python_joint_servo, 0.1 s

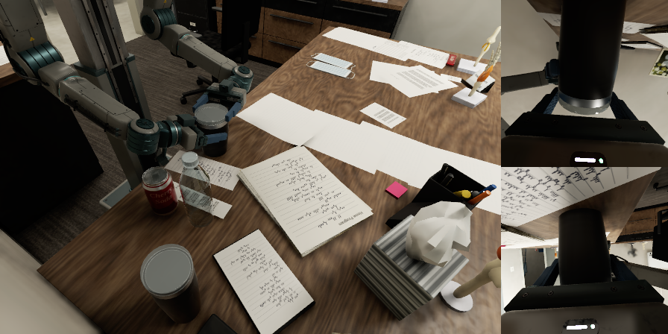R joints -19 -3 97 70 -70 -97, 360 -32 83, 28 90 -34, -96 29 0, 90. L joints -15 -8 90 85 -81 -105, 360 -26 134, 16 -99 0, 99 16 0, 91. Torso joints 903. Camera 772 -517 566, -35 61 -72, 85 52 2
right.servo_j([-0.336, -0.054, 1.694, 1.224, -1.228, -1.684])
right.gripper.move(0.090)
left.servo_j([-0.267, -0.142, 1.577, 1.476, -1.414, -1.836])
left.gripper.move(0.091)
torso.move(0.903)

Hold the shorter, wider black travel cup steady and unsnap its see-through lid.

right.servo_j([-0.337, -0.055, 1.694, 1.221, -1.226, -1.684])
right.gripper.move(0.070)
left.servo_j([-0.272, -0.145, 1.598, 1.471, -1.416, -1.821])
left.gripper.move(0.070)
